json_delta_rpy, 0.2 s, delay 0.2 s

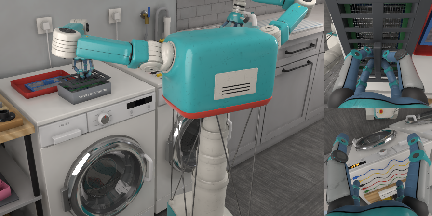R 323 -265 212, 1 20 -98, 73 67 15, 126, tips 0 -72 124, 72 0 123, 0 72 123, -72 0 123. L 379 472 97, -2 -1 -100, 46 89 -2, 15, tips 0 14 122, 15 0 123, 0 -15 123, -15 0 123. Base. Camera -1179 785 674, 82 -37 -43, -41 -91 1

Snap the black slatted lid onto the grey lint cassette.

{"left": {"position": {"x": -0.1, "y": 5.9, "z": -4.1}, "rotation": {"roll": 1.0, "pitch": -1.2, "yaw": 0.5}, "grip": 0.01, "thumb": {"thumb_x": 0.0, "thumb_y": 0.4, "thumb_z": 0.9}, "index": {"index_x": -0.2, "index_y": -1.0, "index_z": -0.2}, "ring": {"ring_x": 0.3, "ring_y": -1.0, "ring_z": -1.3}}}
